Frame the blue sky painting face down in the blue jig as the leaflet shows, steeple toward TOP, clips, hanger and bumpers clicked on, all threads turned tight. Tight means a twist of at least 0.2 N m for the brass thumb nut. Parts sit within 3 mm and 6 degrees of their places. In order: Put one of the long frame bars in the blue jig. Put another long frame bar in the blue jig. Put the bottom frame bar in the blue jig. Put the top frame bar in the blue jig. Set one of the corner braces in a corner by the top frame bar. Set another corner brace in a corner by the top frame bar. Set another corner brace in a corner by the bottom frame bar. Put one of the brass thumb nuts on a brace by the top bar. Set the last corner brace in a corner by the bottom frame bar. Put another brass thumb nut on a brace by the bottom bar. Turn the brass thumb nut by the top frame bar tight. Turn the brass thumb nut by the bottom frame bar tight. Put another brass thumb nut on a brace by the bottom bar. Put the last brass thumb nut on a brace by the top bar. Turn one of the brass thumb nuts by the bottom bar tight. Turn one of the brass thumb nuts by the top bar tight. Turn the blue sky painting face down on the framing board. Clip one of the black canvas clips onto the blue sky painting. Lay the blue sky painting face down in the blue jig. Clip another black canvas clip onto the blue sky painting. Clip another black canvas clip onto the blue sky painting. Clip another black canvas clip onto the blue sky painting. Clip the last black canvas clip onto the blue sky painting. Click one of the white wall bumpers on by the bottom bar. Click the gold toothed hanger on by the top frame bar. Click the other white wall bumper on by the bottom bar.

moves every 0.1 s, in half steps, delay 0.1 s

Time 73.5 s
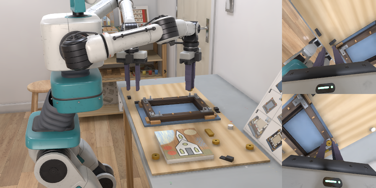C520 R554629611500600500551500586023e521552544 L490629612500600500596500473032e476530679

R501506499
R500508500
R500512500
R500514500
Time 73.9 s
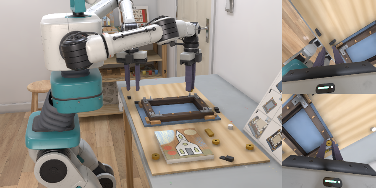C520 R554630611500600500551500586023e522552544 L490629612500600500596500473032e476530679

R500512500
R500510500
R500510500
R500510500
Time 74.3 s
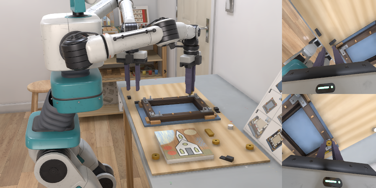C520 R554633611500600500551500586023e522554544 L490629612500600500596500473032e476530679

hold
hold
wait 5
R500502500500524500500
R500502500500550500500
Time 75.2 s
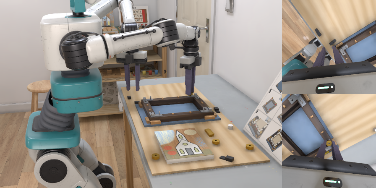C520 R554634611500600500551500586023e522554544 L490629612500600500596500473032e476530679

R500502500500572500500e497490503
R500502500500584500500
R500502500500578500500
R500502500500560500510
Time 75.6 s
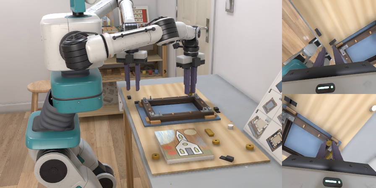C520 R554634611500600500586500551023e521553544 L490629612500600500596500473032e476530679

R500502500500534500509
R500502500500512500500
hold
R500496500
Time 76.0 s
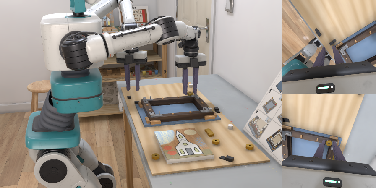C520 R554634611500600500597500524033e521552544 L490629612500600500596500473032e476530679

R499484499
R497474492500492500506
R485474458500458500500
R473482421500420500500
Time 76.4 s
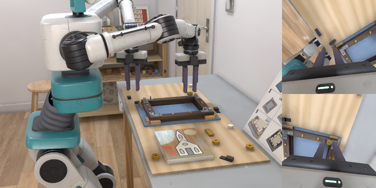C520 R554631610500600500597500526032e522550543 L490629612500600500596500473032e476530679

R467490401500402500500
R465498399499398501500
R462500399499396501500
R463500397499396501500
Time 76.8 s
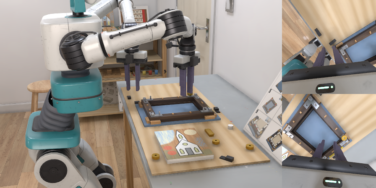C520 R547629591500600500559500581038e526544520 L490629612500600499596500473032e476531680

R463500397499398501500
R463502397499398501500e484498398
R463502397499396501500
R463500397499396501500
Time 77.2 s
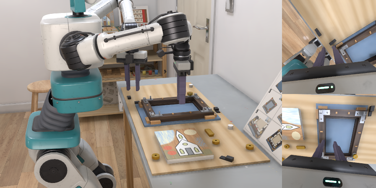C520 R539628568501600500485500599038e524544496 L490629612500600499596500473032e476530680

R464500396499398501500
R466500397497398500500
R463502397497398500500e443516406
R462500399497398503500e435518409
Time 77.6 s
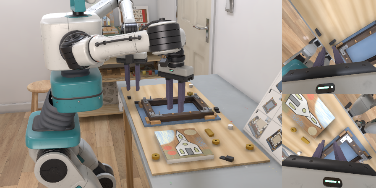C520 R531628546501600501420500560038e515547473 L490629612500600499596500473032e476530679

R463500397497396503500e424522409
R465500399499396501500e412528412
R466500400497400500500
R467500401497402500500
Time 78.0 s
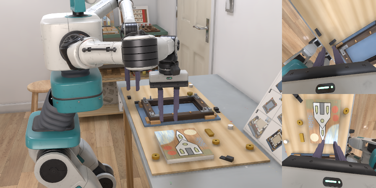C520 R522628524500600501401500486038e498552453 L490629612500600499596500473032e476530680

R467500404499404501500
R466500406497404500500
R469506409497406500500
R470512413497408500500e394548480
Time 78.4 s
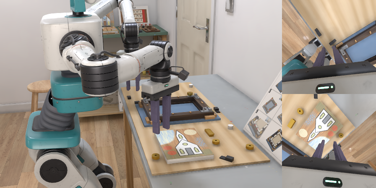C520 R515629503501600501436501423038e473562439 L490629612500600499596500473032e476530680

R478524437496436501500e426536490
R491536469497472500500
R500534489499494501500
R501524496
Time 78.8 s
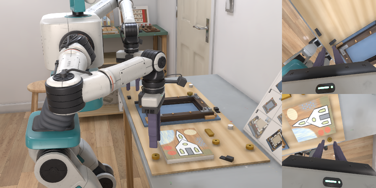C520 R510634490501600501478501403038e456570436 L490629612500600500596500473032e476530679

R500514500
R500506500
hold
hold
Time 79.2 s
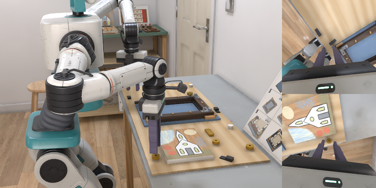C520 R510637489501600500477500403038e456570436 L490629612500600500596500473032e476530679

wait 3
R501514499499500501500 L520500500500496500500
R503530500 L544500498500490500500
R503530500 L574502499500482500500
R500522500 L598502497500478500500
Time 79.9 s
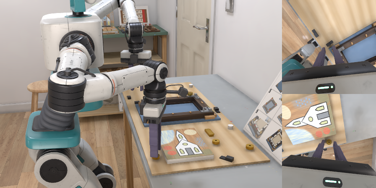C520 R510641489500600500477500403038e457569436 L497629612500600500598500478032e477531679

R500512500 L610500495500476500500
L613500495500474500500
L615500497501472499500
L613500498500474497500e536516454
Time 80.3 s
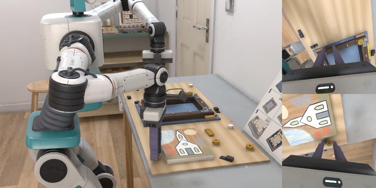C520 R510643489500600500477500403038e458569436 L521629611499600500600501498032e484535673

L612500497500474497500e535520453
L606500497500476497500e536524449
L590500496500480497500e530522451
L573500496500484497500
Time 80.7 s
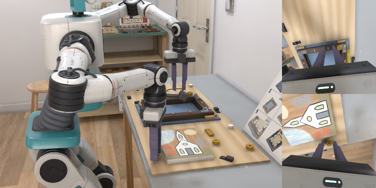C520 R510643489500600500477500403038e458569436 L544629610499600500599501516032e492540662

L552500498500488497500
L531500500500492497500
L514500500
hold
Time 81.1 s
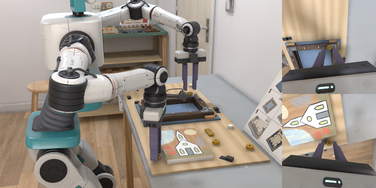C520 R510643489500600500477500403038e458569436 L554629610500600500597500524032e496544655

L500500500500500500500
R500500500500500500462
hold
hold
hold
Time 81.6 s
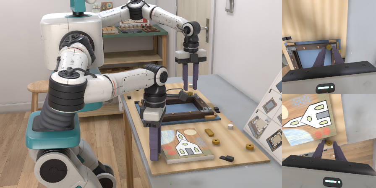C520 R510643489500600500477500403038e458569436 L554629610500600500597500524032e496544655

hold
hold
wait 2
R500482500 L501510501
R500462500 L501520504
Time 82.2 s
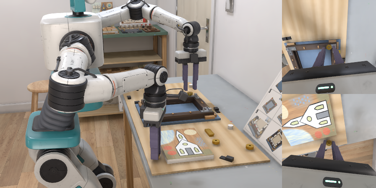C520 R510643489500600500477500403024e458569436 L554629610500600500597500524032e496544655

R501438504 L500522503
R503424514500496500500 L499518501
R505440541499474501500
R507464571499450501500
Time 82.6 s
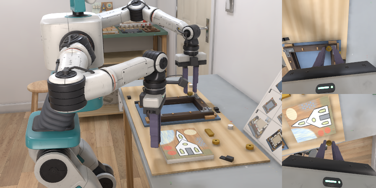C520 R511631491500600500479500402024e459568436 L554633610500600500597500524032e496546655

R509484597500434500500
R509496612501426501500
R510500616501422501500e628438563
R512500620503422500500e623438580
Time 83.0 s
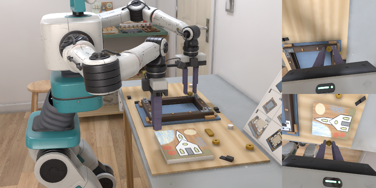C520 R512626510500600499524499403024e482559442 L554633610500600500597500524032e496546655

R512500620503422500500e613450593
R510502619503422500500e601464600
R512500617503424500500e586472606
R510500613503428500500e572484609
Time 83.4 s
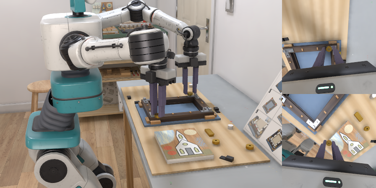C520 R515626536500600498575499433024e508547463 L554633610500600500597500524032e496546655

R510504596503438500500e552492593
R508508572503452500500
R506510540503474500500 L500500500
R503510514 L500500500500500500489
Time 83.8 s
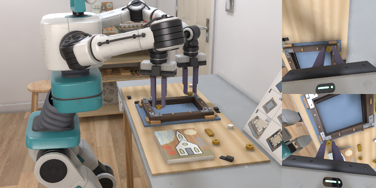C520 R516627556500600499597500474024e520545483 L554633611500600500597500524032e496546655

R501506501
hold
hold
hold
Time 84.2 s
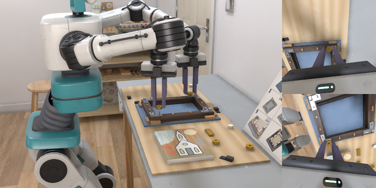C520 R517628558500600500597500477024e521546485 L554633610500600500597500524026e496546655

hold
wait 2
R500502500500490500500
R500506500500482500500
R500508500500486500500
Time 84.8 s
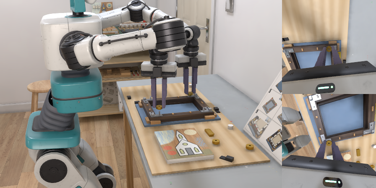C520 R517629558500600500598500480024e521546485 L554633610500600500597500524024e496546655

R500508500
R500510500
R500512500
R501512499
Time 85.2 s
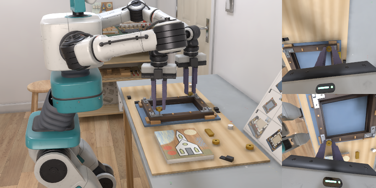C520 R517631558500600500599500486024e521547485 L554633610500600500597500524024e496546655

R500512500
R500510500
R500510500
hold
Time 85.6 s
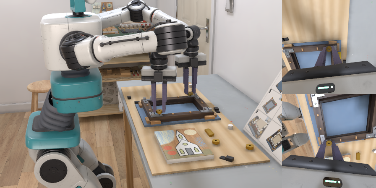C520 R517633558500600500599500486024e522549485 L554633610500600500597500524024e496546655

hold
hold
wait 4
R500502500500528500500 L500500500501528501500
R500502500500558500500 L500500500501558501500
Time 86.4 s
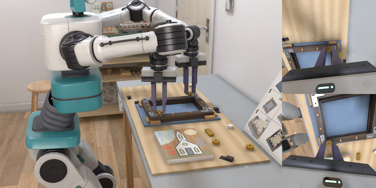C520 R517634558500600500599500484024e522549485 L554633611500600500598500522024e496546655

R500502500500582500500e500494503 L500500500500582500500
R500502500500600500500 L500500500500600500500
R500502500500608500500 L500500500500608500500
R500502500500608500500e499494501 L501500499500608500500
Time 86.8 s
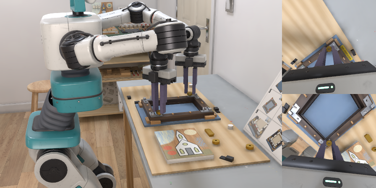C520 R517634558500600500568500427024e522548485 L554633610500600500590500457024e497548656

R500502500500606500500 L500500500500608500500
R500502500500608500500 L500500500500610500500
R500502500500608500500e500496503 L500500500500610500500
R500502500500608500500 L500500500500610500500
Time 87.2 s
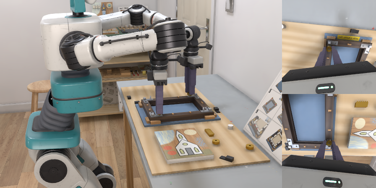C520 R517634558500600500494500400024e522547486 L554633611500600500530500405024e497551657

R500502500500608500500e499492501 L500500500500610500500
R500502500500608500500 L500500500500608500500
R500502500500608500500 L501500499500608500500
R500502500500608500500e499490504 L501500499500610500500
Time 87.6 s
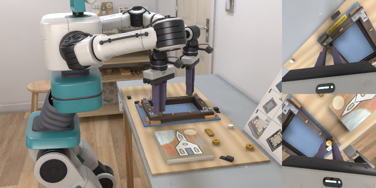C520 R517634558500600500423500436024e521546486 L554633611500600500450500413024e497553658

R500502500500608500500 L500500500500610500500
R500502500500608500500 L500500500500610500500
R500502500500608500500 L500500500500610500500e501500499
R500502500500608500500 L500500500500608500500
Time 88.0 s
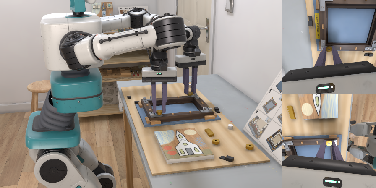C520 R517634558500600500401500512024e521544486 L554634610500600500402500478024e497555658

R500502500500608500500e499490504 L500500500500608500500
R500502500500608500500 L500500500500610500500
R500502500500606500500 L500500500500610500500
R500502500500606500500e499490504 L500500500500610500500
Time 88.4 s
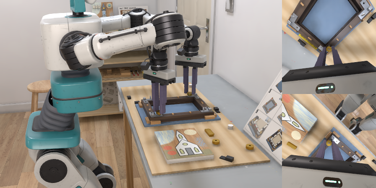C520 R517634558500600500441500580024e521543486 L554634610500600500418500557024e497556658

R500502500500608500500 L500500500500608500500
R500502500500608500500 L500500500500608500500
R500500500500608500500 L500500500500610500500
R500500500500608500500e499488507 L501500501500606500500
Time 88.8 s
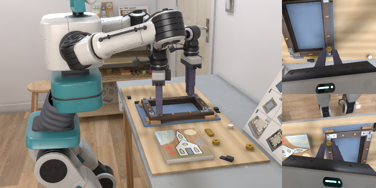C520 R517634558500600500517500598024e520541487 L554634610500600500486500599024e497558659

R500500500500608500500 L501500501500590500500
R500500500500606500500 L500500500500570500500
R500500500500590500500e499490504 L499500499500540500500
R500500500500568500510 L499498499500514500506
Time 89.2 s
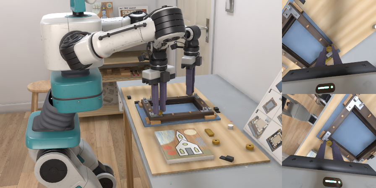C520 R517634558500600500582500557024e520539488 L554634611500600500545500589024e497559659

R500500500500538500506 L500498500
R500500500500514500500
hold
hold
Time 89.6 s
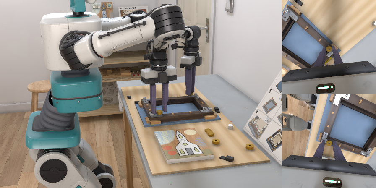C520 R517634558500600500594500535034e520538489 L554633611500600500547500588030e497559659

hold
R500500500500494500500 L500502500500496500500
R500500500500474500500 L500502500500474500500
R500500500500450500500 L500502500500450500500
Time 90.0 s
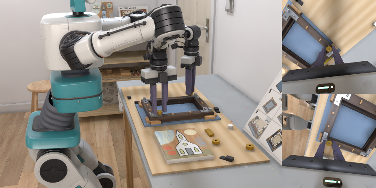C520 R517634558500600500592500539030e520538489 L554633611500600500544500590030e497559659

R500500500500424500500 L500502500500426500500
R500500500500408500500e500504497 L500500500500408500500
R500500500500402500500 L500500500500400500500e500488497
R500500500500398500500 L500500500500400500500
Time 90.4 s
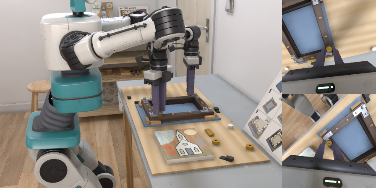C520 R517634558500600500555500584030e520539488 L554634611500600500486500599030e497558659

R500500500500398500500e503506497 L500500500500400500500
R500498500500400500500 L499500499500400500500
R500500500500400500500 L499500499500400500500
R501502499500400500500 L500502500500400500500
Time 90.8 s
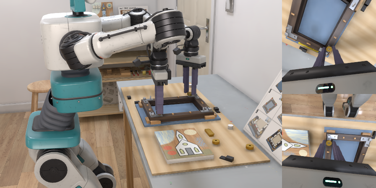C520 R517634558500600500481500598030e521541487 L554634610500600500422500562030e497556658

R500500500500400500500e501508499 L501500501500400500500
R500500500500398500500 L500500500500402500500
R500500500500398500500e500504497 L500498500500416500500
R500500500500402500500 L500500500500436500500
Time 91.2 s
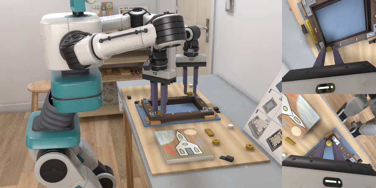C520 R517634558500600500418500558030e521543486 L554634611500600500400500493030e497555658

R500500500500416500500 L500500500500464500500
R500500500500436500491 L500500500500488500491
R500500500500464500500
hold
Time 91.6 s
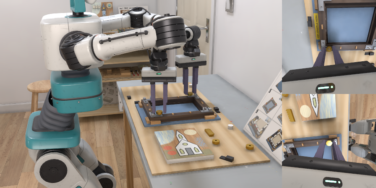C520 R517634558500600500400500505030e521545486 L554634611500600500404500471030e497554658

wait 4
R500500500500500500496
hold
hold
R500500500500526500500e499492501 L500500500500526500500
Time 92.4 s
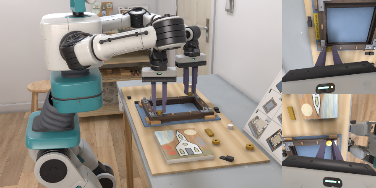C520 R517634558500600500400500503024e521545486 L554634611500600500404500471024e497554658

R500500500500554500500 L500500500500554500500
R500500500500576500500 L500500500499578499500
R500500500500592500500 L500500500500594500500
R500500500500600500500e499490501 L501500499500600500500
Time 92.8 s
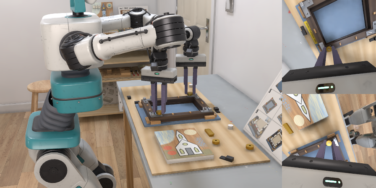C520 R517634558500600500411500546023e521544486 L554634611500600500401500516024e497555658

R500500500500600500500 L501500499500602500500
R501500501500600500500 L500500500500602500500
R501500501500600500500e499490504 L500500500500602500500
R500500500500602500500 L500500500500602500500
